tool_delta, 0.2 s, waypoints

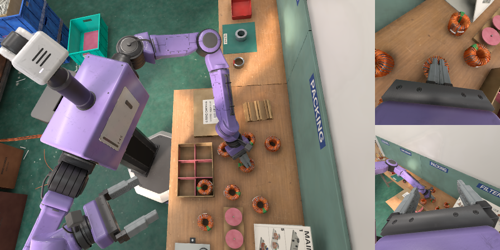R -202 584 44, 81 29 51, 58 -29 -76, 94. L 80 1109 224, 37 74 -57, -84 0 -54, 3. Base. Camera 1165, -15 92 35, 99 16 0

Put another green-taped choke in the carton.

R501501500 L543508445499500500506 B500500500
